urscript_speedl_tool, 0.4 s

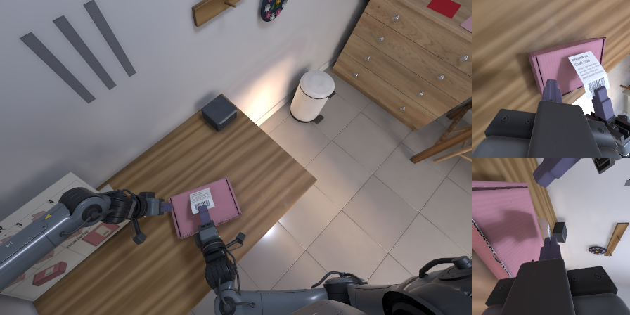R -111 764 107, -32 38 87, -13 -93 35, 0. L -236 777 118, 38 91 14, 92 -38 -2, 0. Base. Camera 927, 0 93 36, 100 0 0

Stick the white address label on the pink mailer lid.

speedl(in_tool([0.000, -0.002, -0.001, 0.00, 0.00, 0.00]), a=5) # right
rq_move(255) # right
speedl(in_tool([0.000, 0.000, 0.000, 0.00, 0.00, 0.00]), a=5) # left
rq_move(254) # left
set_base([0.000, 0.000, 0.000])
